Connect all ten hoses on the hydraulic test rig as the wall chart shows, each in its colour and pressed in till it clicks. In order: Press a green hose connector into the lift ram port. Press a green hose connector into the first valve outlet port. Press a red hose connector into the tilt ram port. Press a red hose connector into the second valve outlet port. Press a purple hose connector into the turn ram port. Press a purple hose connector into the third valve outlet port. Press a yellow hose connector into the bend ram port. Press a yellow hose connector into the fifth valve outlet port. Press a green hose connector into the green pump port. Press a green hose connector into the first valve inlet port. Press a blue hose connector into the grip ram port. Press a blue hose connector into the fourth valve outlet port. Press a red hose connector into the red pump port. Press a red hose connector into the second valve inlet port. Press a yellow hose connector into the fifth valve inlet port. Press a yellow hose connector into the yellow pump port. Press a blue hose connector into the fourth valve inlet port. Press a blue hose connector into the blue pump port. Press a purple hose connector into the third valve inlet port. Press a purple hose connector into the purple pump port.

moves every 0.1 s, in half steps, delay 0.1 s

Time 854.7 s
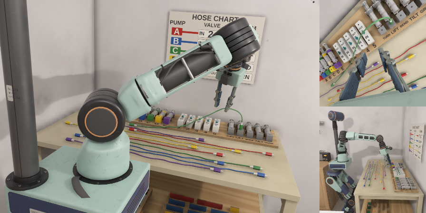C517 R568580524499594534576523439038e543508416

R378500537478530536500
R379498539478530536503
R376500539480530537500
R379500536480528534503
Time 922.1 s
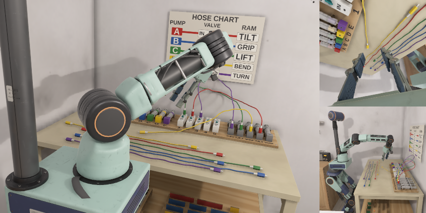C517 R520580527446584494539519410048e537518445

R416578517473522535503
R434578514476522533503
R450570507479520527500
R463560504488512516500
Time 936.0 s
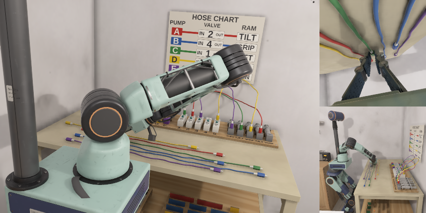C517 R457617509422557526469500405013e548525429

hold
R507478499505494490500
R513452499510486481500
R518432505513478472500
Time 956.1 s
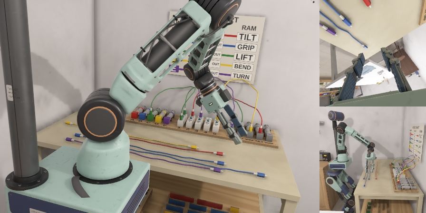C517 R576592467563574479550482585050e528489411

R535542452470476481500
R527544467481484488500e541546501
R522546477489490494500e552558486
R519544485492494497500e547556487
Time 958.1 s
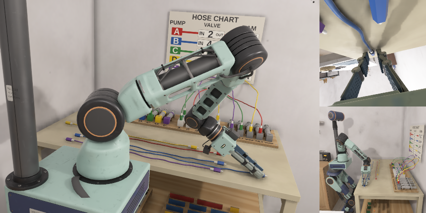C517 R590617454579557477528500596024e547514410

R500504500500500500476
hold
hold
hold
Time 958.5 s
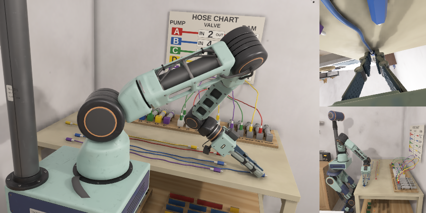C517 R591617454579557478528499596014e548514410

hold
hold
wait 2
R493478501507506505500
R490454504514512509500
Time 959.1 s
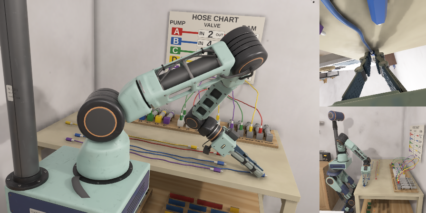C517 R590617454579557477528499596013e548514410

R498434515522518512500
R508432527530524516500
R517434536536530519500
R523442541539530519500
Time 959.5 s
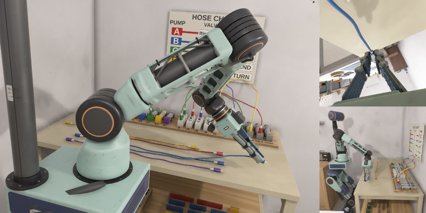C517 R590603458568570478544485589013e543505402

R532452547539530519500
R537458550539530519500
R540466556539530519500
R541476557539530519500
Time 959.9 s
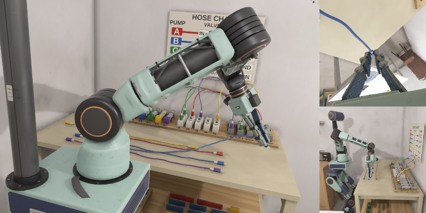C517 R597593469552585486566471569013e542504397

R544486560539530519500
R546494563540530518500
R546500566540530518500
R545500567540530518500
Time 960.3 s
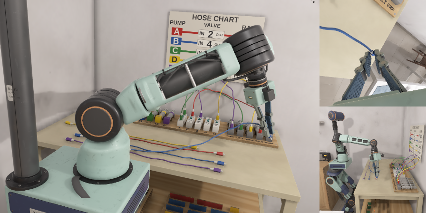C517 R607590482536593502585467542013e547513399

R545502567539530519500
R544500570540530518500
R543502572540530518500
R540500569540530518500
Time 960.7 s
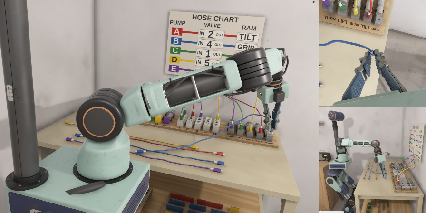C517 R616590498523595523596474512013e552524406

R536502567540532518500
R533504564539532519500e506534527
R528506552533526516500e503528519
R522510542526520511500e504522513
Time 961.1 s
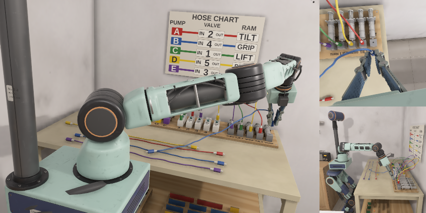C517 R624590512517588544598490484013e554533414

R518524535519514507500e504520513
R514534530511508503500e500522518
R510540523508506503500e501522516
R506536516507506502500e502512509
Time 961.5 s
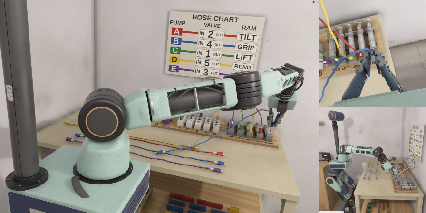C517 R628596519516583554596498474013e555539418

R503522506504504502500
hold
hold
hold
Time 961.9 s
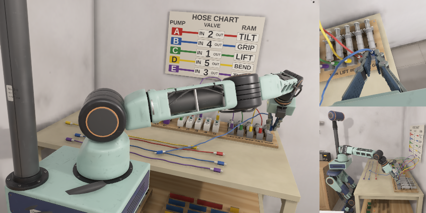C517 R628600520516582555596500471013e555541419

hold
hold
hold
hold
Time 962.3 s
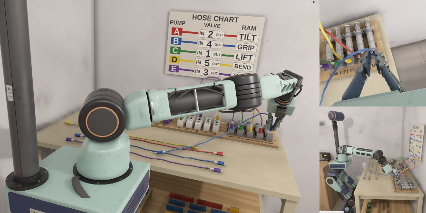C517 R628600520516582555596500472013e555541419

hold
hold
R500506500
R500512500
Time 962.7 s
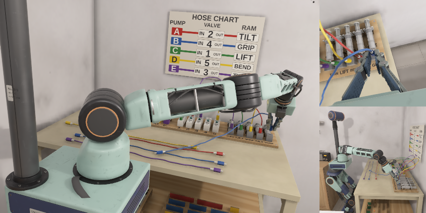C517 R628600520516582555596500472013e555541419

R501514501e497500500
R501512499e499496501
R500510500e499498501
R499512499
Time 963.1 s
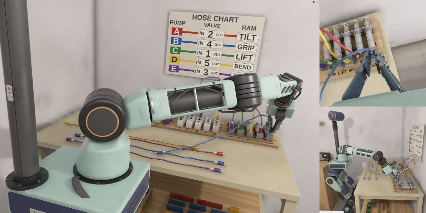C517 R628603521517582555596500471013e555541419

R499516499
R500520497
R500524497
R500528497
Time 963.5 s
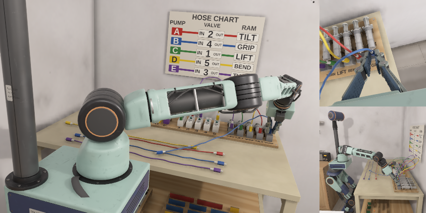C517 R628604520517581556596500471013e555541418

hold
hold
hold
R499508499499500501500
R500498500500500500500
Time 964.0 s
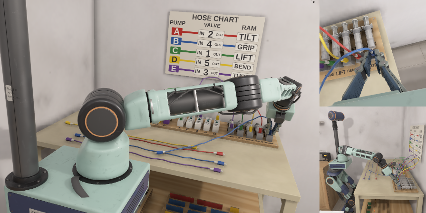C517 R628605521517581557596500471013e555542418

hold
R500496500
hold
hold
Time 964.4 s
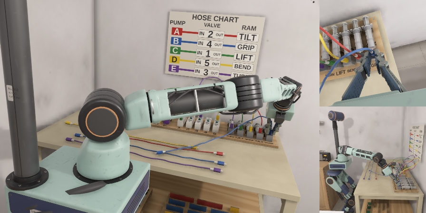C517 R628605521517581557596500471013e555542418

R500498500500500500515
hold
hold
R500502500
hold
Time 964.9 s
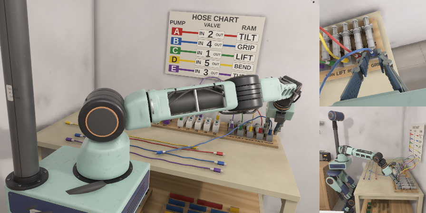C517 R628605521517581556596500471028e555541418

hold
hold
hold
R495478486497502503500
R487454471491504508500
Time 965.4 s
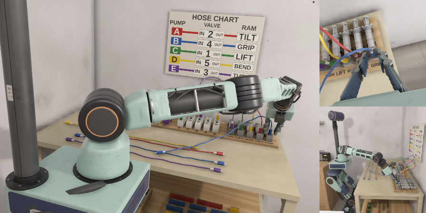C517 R628605520517581556596500471028e555542418

R470428457485508513500
R452420452479512519505
R429420448473516527500
R409430453469518531508
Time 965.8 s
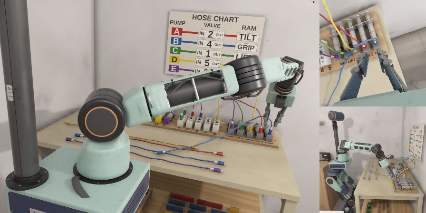C517 R620589511511589545593506464030e553530415

R394446460467518532500
R387462464466518531503
R380480468466518531500
R375492475469516531500
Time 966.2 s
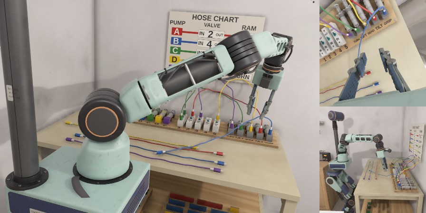C517 R598579502496598522584515448039e547516416

R375498478469516531500
R374500476467518532506e482480522
R375500478469518531500
R372498478469516531503
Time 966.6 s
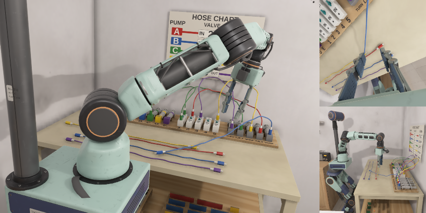C517 R571579496476597501572518434045e543510419

R371498476467516532500
R375502478469518531503
R379514480469518531500
R382530480467518532500
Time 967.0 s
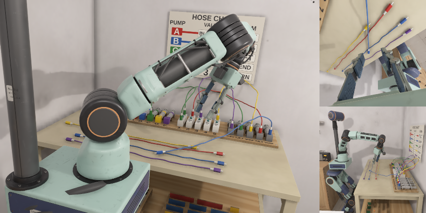C517 R544579491456588484559515421050e541507421

R395556482466518534500
R407576484466520534500e524556524
R427582488470518530500e526564525
R441578488475516526500e524568524
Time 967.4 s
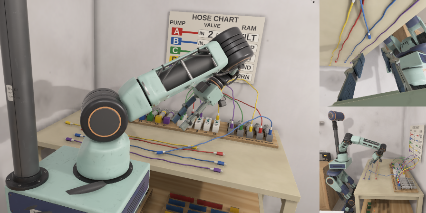C517 R522592487434570472545506411050e545515425

R457564491484510518500e516552515
R469554493492506510500
R479546495
R486540494497502503500
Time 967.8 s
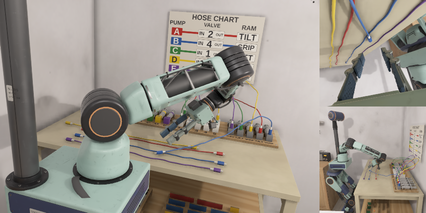C517 R513606485425558469538501408050e548526428

R493522498
R500508500
R500500500
hold
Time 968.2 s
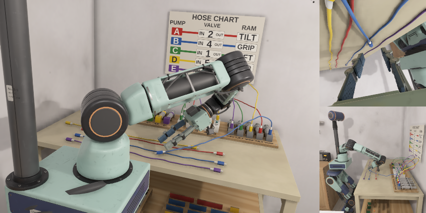C517 R512610484424557469538500407050e549530429

R500500500501500499491
R499506499507502502500
R494514497512502505475
R492522494517502507500
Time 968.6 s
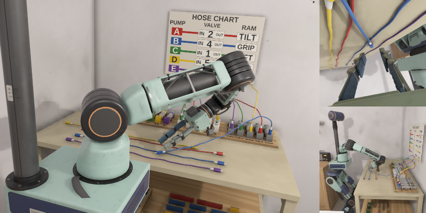C517 R512611484423558472537503407038e550530428

R490524495519504507486
R493520495518504505500
R497516497511502503500
R499514499
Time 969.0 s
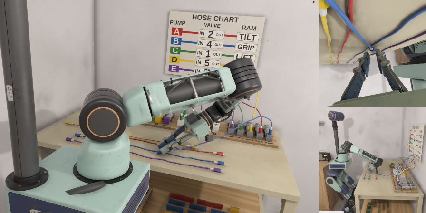C517 R510615483420557481535517408019e553533421

R499516499
R499512499
hold
R500508500501500499481
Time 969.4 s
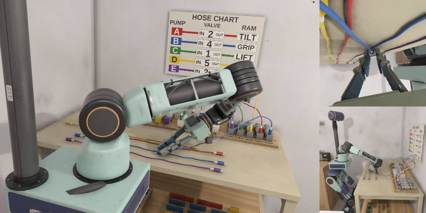C517 R510617483420557481535518408019e553534420

hold
R499508501
hold
hold
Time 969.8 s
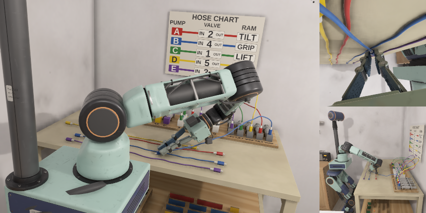C517 R510617483420557481535518408012e553534420

hold
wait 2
R504482504504500496500
R511452509509496492500
R523422522515490484500
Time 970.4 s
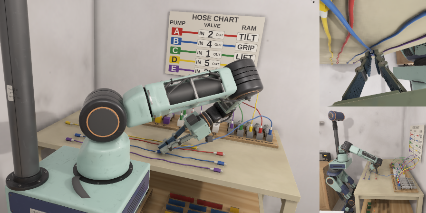C517 R511614483421559482536519408011e553533419

R533406540520486477500
R538402554523484471500
R539404564526482469500
R542408570529482469500
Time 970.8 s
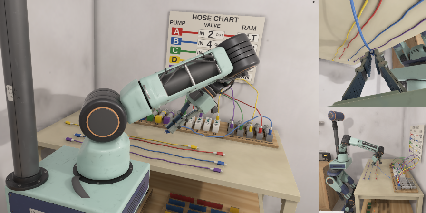C517 R518594493436575485549525417011e548518420

R542412570527484470500
R543410572527484470500
R543412572529482469500e459454526
R543414572530482468500
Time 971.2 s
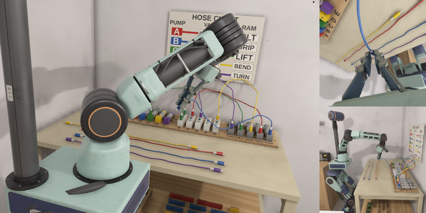C517 R527574508456590495566528430011e540507425

R546414575532482466500
R550422579532482463500
R554428584532480463500
R558442588530482465500
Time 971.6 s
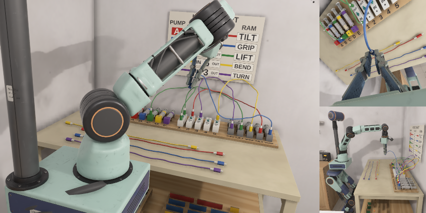C517 R537556525480597512581524447011e532499431

R563456594529484469500
R571476600530484468500
R573500599530484468500
R572530589532484466500
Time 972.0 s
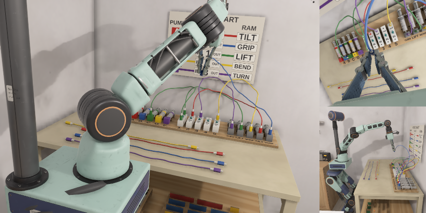C517 R551547546499595531592513463011e528501440

R565562576530486470500
R551592548525492480500
R536614525520498490500
R522622507517500495500
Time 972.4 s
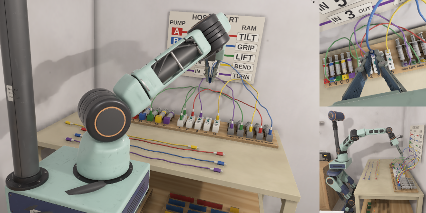C517 R563562560512586549596502472011e532507441

R516622497514500498500
R510610493511500498500e524520479
R506588495507500499500
R503572494503500500500
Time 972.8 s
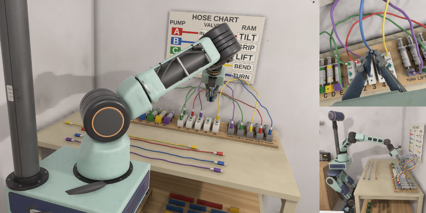C517 R566585560514581558596502472011e539513435

R503564494
R500554497
R500544500
R500524500
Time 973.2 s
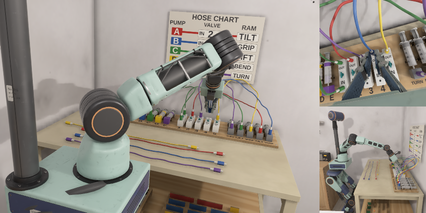C517 R567598560514580558596503473011e542517435

hold
R499502499
hold
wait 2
R500506500501500499500
